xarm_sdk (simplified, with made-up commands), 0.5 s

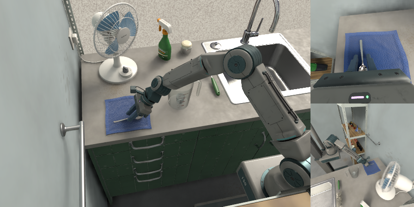R 559 -454 30, 65 0 -76, 0 -100 0, 26. Camera 581 238 948, -13 -62 -77, -98 19 0
arm.set_servo_cartesian([559.3, -454.2, 30.1, 179.8, -40.2, 0.3])
arm.set_gripper_position(198)

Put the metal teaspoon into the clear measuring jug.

arm.set_servo_cartesian([559.4, -454.3, 23.0, 179.7, -40.2, 0.3])
arm.set_gripper_position(0)
